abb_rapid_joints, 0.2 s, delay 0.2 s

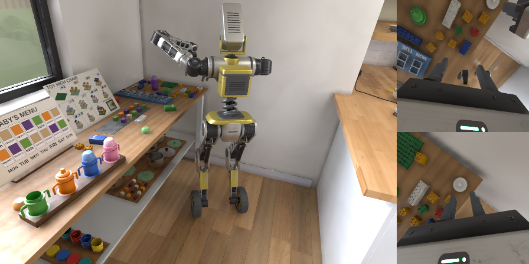R joints 77 10 -84 75 54 -69 49, 579 40 100, 48 19 -86, 35 -94 -1, 32. L joints 128 44 -126 117 103 -67 54, 422 179 192, 18 -3 -98, -17 -99 0, 67. Torso joints 391. Base. Camera -1444 465 734, 86 -17 -48, -17 -99 4
T_ROB_R: MoveAbsJ [76.9,9.5,-83.6,75.5,53.8,-68.8,49.2], vmax, fine, tool0;
T_ROB_R: g_MoveTo 32.0;
T_ROB_L: MoveAbsJ [128.3,44.3,-125.6,116.9,102.6,-66.6,54.1], vmax, fine, tool0;
T_ROB_L: g_MoveTo 67.4;
Set_torso [390.6];
Set_base [0.0,0.0,0.0];

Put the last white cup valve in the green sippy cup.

T_ROB_R: MoveAbsJ [75.3,8.8,-84.8,74.3,50.0,-63.9,47.9], vmax, fine, tool0;
Set_base [-0.1,0.0,0.0];
